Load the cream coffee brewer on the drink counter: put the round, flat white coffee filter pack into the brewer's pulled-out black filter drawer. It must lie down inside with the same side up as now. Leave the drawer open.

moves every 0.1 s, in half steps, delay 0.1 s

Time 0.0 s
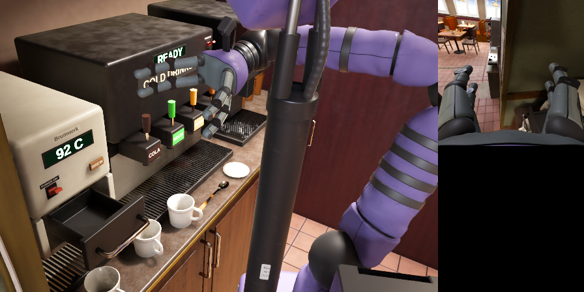C531 R483558382433521428426487565126t518426647i518574647m482574647r482426647e596549383

hold
R501502501500502500500t500506500i500494500m500494500r500506500
R504504507500504497500t500509500i500492500m500492500r500508500
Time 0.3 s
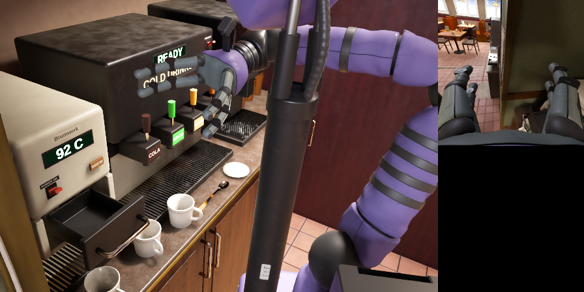C531 R483558382433521429426487566126t518426647i518574647m482574647r482426647e596549383

R509508514501508493500t500508502i500488503m500488503r500512503
R510512521501510490500t500499500i500500499m500500499r500500499
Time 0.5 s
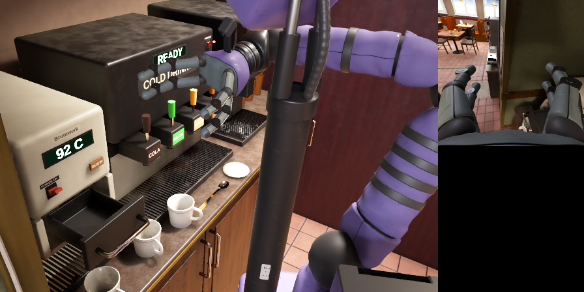C531 R484559383432522430427488567118t518433647i518567647m482567647r482433647e597549383

R514518528499516487500t500501499i500498499m500498499r500502499
R519524538498520482500
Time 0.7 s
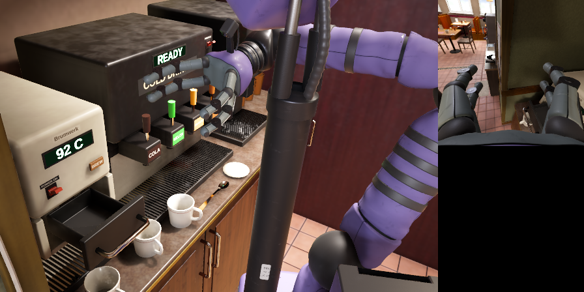C531 R485561386430525433430491570116t518433648i518565648m482565648r482435648e598549382

R521528544500524480500t500503499
R523532548501526479500t500508502i500488502m500488502r500512502
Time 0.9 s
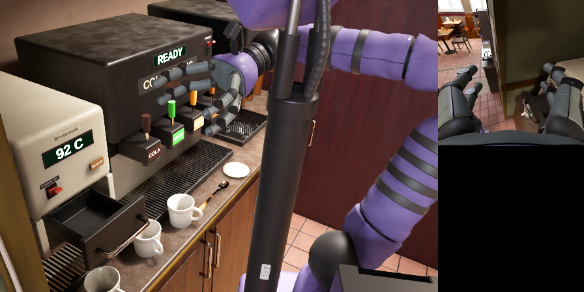C531 R488564390427530439435496576113t518435646i518564647m482564647r482436647e600550379

R526534551500526477500t500517502i500474502m500474502r500526502
R526534554500526477500t500499500i500502500m500502500r500498500
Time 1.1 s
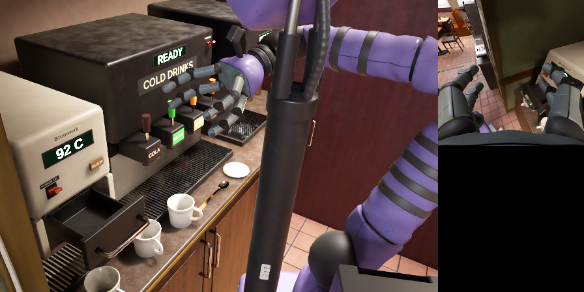C531 R490568396423536447443501582104t518439647i518559648m482559648r482441648e601550376

R526536556501526476500t500494498e498498479
R526538559501528476500t500490498e494498480
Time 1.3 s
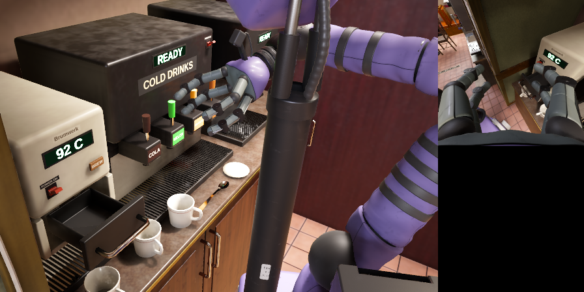C531 R493572402422542454452506588094t518443648i518552649m482552649r482448649e601550373

R527540561500528477500e489496480
R526542562500526477500i500502499m500502499r500498499
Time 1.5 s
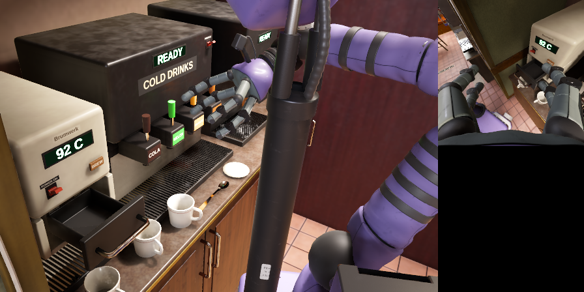C531 R496577409421549463462509592110t518437646i518563647m482563647r482437647e601550371

R529542565501526479500
R529544568501528479500
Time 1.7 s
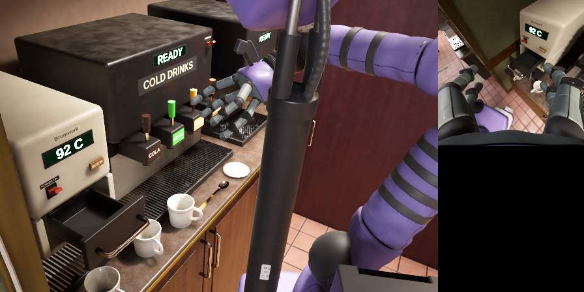C531 R499582416423556470472512595111t518436646i518563647m482563647r482437647e599549369

R532548571500528477500
R532552576500528477500
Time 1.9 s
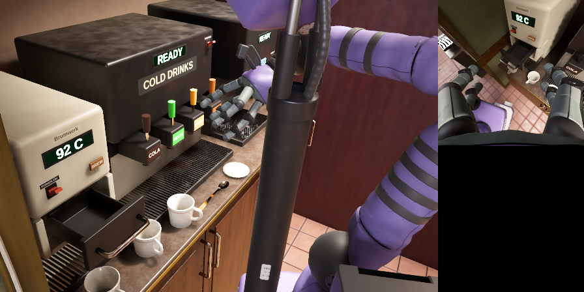C531 R503587424424562479484514598111t518436646i518564647m482564647r482436647e596548368

R532554579501528479500e463488509
R533556580503528480500
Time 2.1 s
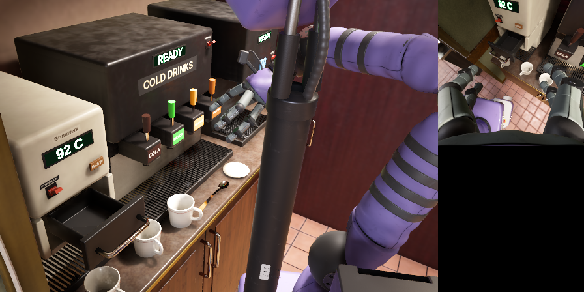C531 R506593433428568486496515599111t518436646i518564647m482564647r482436647e591546368

R533556580503526483500
R532558582504526484500
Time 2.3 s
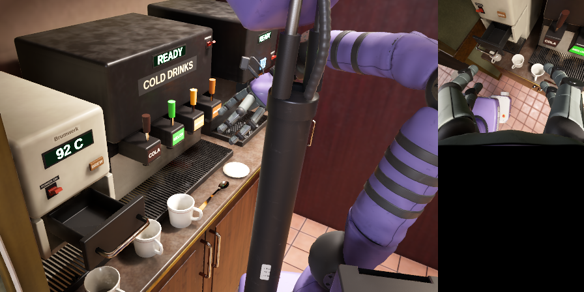C531 R510599442432573494507515599111t518436646i518564647m482564647r482436647e587545370

R533558583504526487500
R534558582503524489500
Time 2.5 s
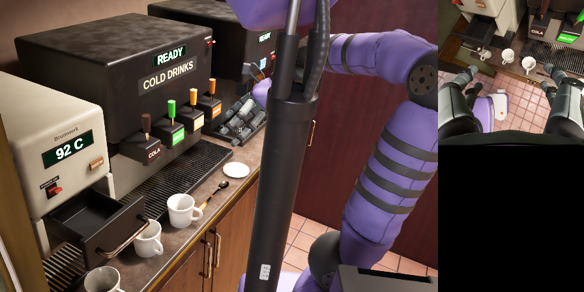C531 R514606452436577501517513598111t518436646i518564647m482564647r482436647e580543372

R532558582503522491500
R530560583504522493500
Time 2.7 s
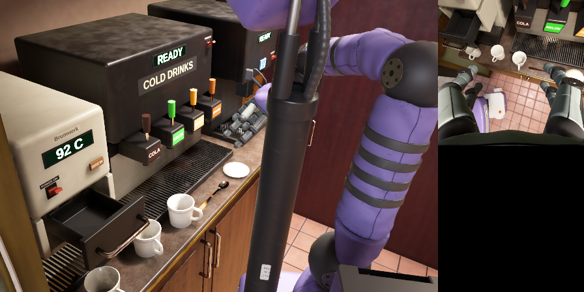C531 R518612461439579507526512596111t518436646i518564647m482564647r482436647e572542376

R530562583506520494500
R532562582506520497500
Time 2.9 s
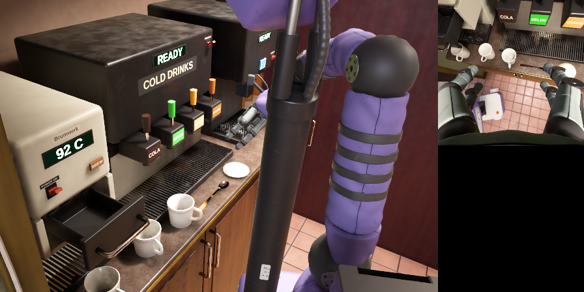C531 R521619470442580513534509594111t518436646i518564647m482564647r482436647e561542382

R530562580507518499500e411528578
R529562582509516503500
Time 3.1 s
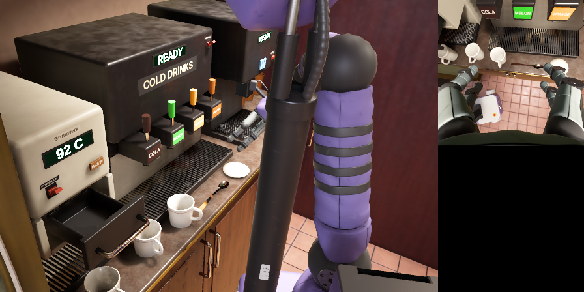C531 R525626479443580519540507591111t518436646i518564647m482564647r482436647e549544390

R527564580510516504500
R529566582509514506500
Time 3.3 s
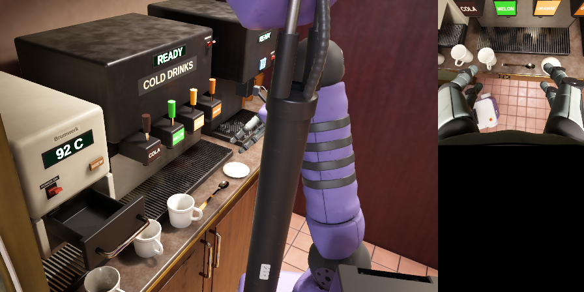C531 R528633489444579524545505589111t518436646i518564647m482564647r482436647e541548399

R526566579510512507500
R525568580511512511500e486554588
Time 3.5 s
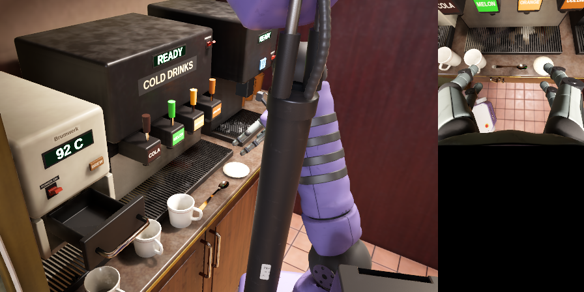C531 R531641498443577529550504587111t518436646i518564647m482564647r482436647e537553409

R525568578513512513500e495560588
R522570578514510514500e505564586
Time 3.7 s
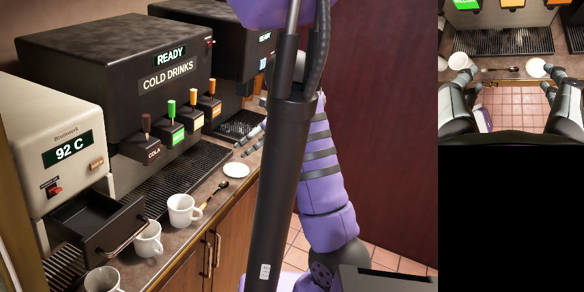C531 R534648507442573535553502585111t518436646i518564647m482564647r482436647e536559420

R516572578514508517500e513568586
R513574575514506520500e522574583
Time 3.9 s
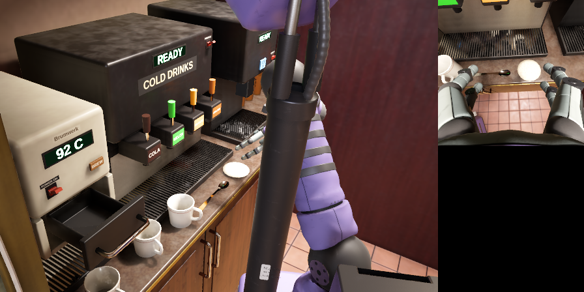C531 R537656516439568541556501583111t518436646i518564647m482564647r482436647e536566429

R508574569516506521500e526580579
R502574564517504520500
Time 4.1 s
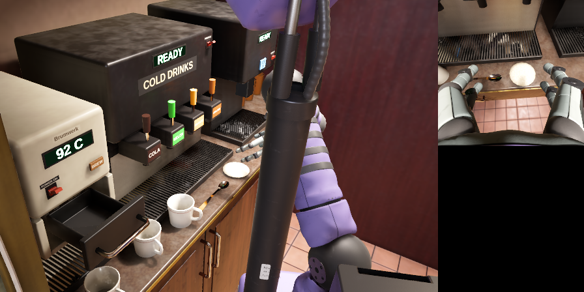C531 R538665524435561545558501582111t518436646i518564647m482564647r482436647e539575439

R495568554516502518500
R489556540513502518500
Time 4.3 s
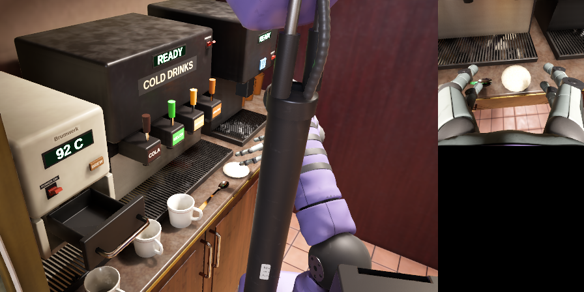C531 R538673531432554549559500581111t518436646i518564647m482564647r482436647e542584447

R487540524510502513500
R489524511507500507500
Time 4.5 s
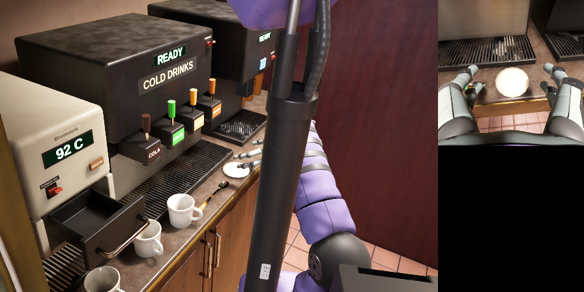C531 R537678535429547552559501581111t518436646i518564647m482564647r482436647e545591452

R492512506504500504500
hold
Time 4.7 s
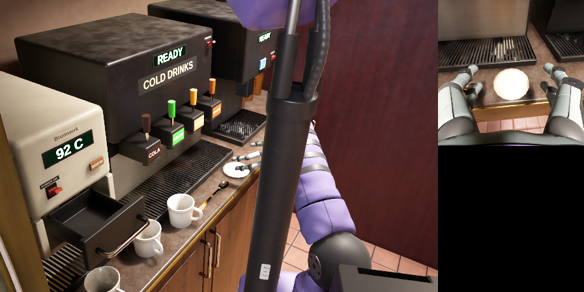C531 R536680536428544553559500581111t518436646i518564647m482564647r482436647e546595454

hold
hold
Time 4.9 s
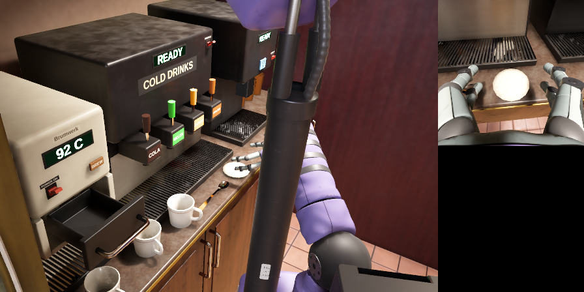C531 R536681536428544553559500581111t518436646i518564647m482564647r482436647e546596455

hold
R499506499
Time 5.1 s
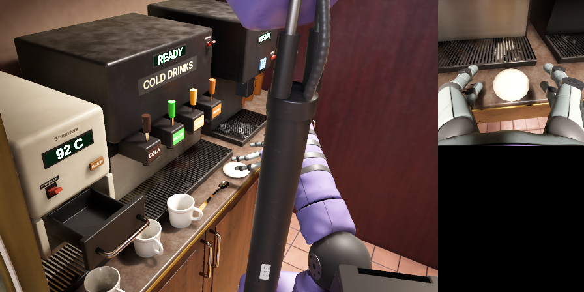C531 R536681536428544553559500581111t518436646i518564647m482564647r482436647e546595454

R497512500
R493522504
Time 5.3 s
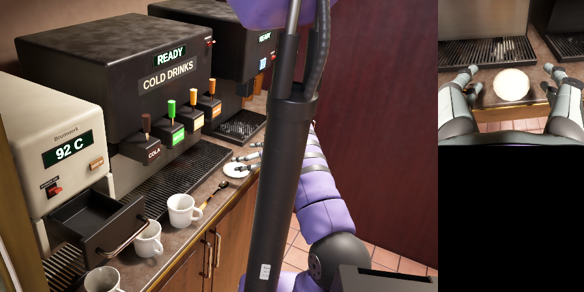C531 R536682536428544553559500581111t518436646i518564647m482564647r482436647e546596455

R489532506e493528510
R487540507e494536514
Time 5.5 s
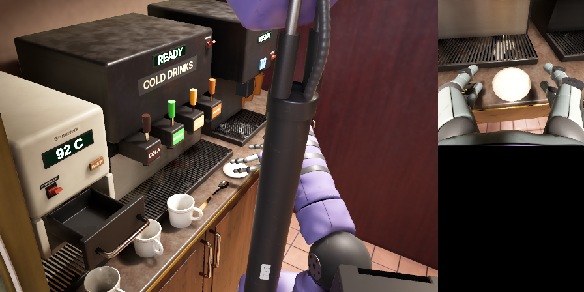C531 R535684537428544553559500581111t518436646i518564647m482564647r482436647e546597455

R485542510e494536514
R486536511500500500500e496530510
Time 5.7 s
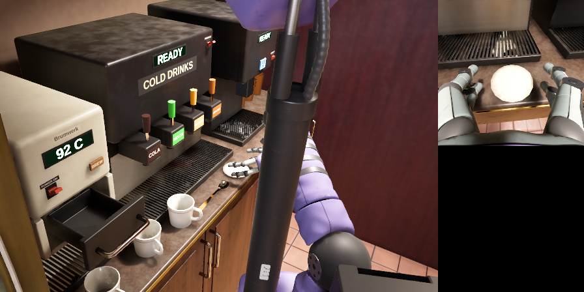C531 R533689538428544553559500581111t518436646i518564647m482564647r482436647e545601457

R487528507500498500500e496526507
R490518504
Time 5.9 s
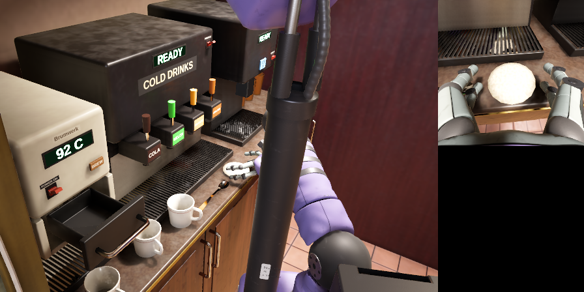C531 R532693539427544553559500581111t518436646i518564647m482564647r482436647e545605458

R493512504
R496506501
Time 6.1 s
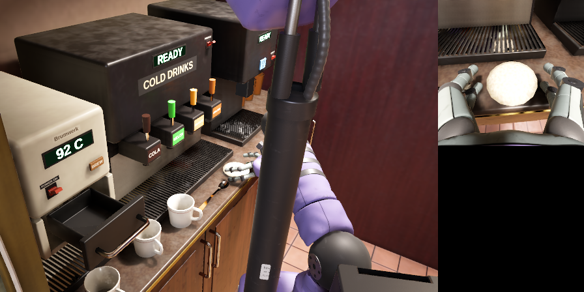C531 R531695540427544553558500581111t518436646i518564647m482564647r482436647e544607459

hold
Rt500504500i500497500m500497500r500503500
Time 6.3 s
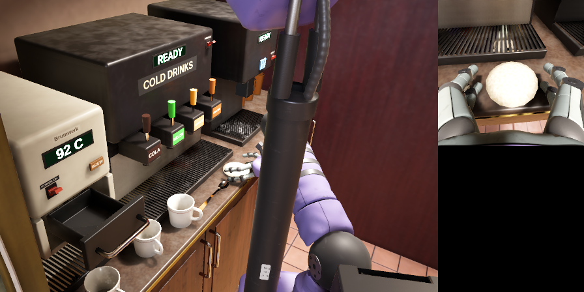C531 R530695540427544553558500581111t518436646i518564647m482564646r482436646e544608459

R500502500t500510500i500491500m500491500r500509500
Rt500507501i500498501m500498501r500502501
